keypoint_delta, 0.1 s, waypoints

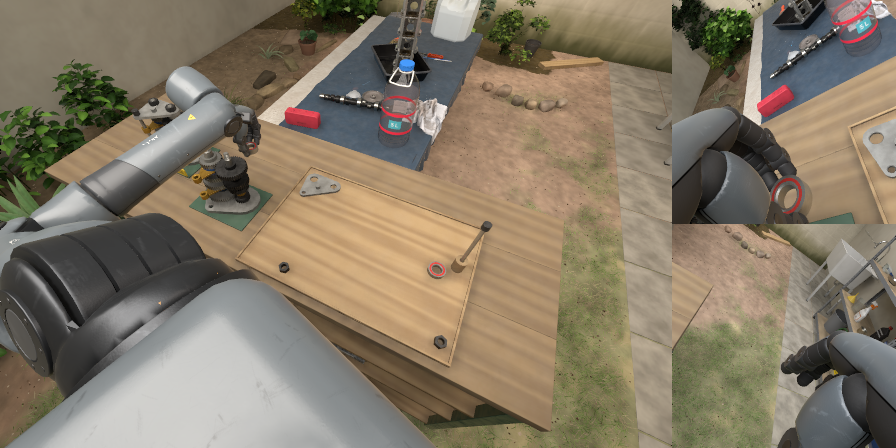R 576 389 -14, 0 100 0, 68 0 73, 96, tips 17 -13 122, 29 106 123, 6 107 125, -18 107 121. L -219 480 598, 1 100 0, -18 0 -98, 29, tips 16 -24 123, 26 -70 124, 6 -69 124, -13 -42 57. Base. Head 43 54. Camera 721, 0 81 59, 100 0 0

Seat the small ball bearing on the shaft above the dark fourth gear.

R500500500t500500500 L439495509503500514494500486t503478493i499512497m500511496r500500500 E498500
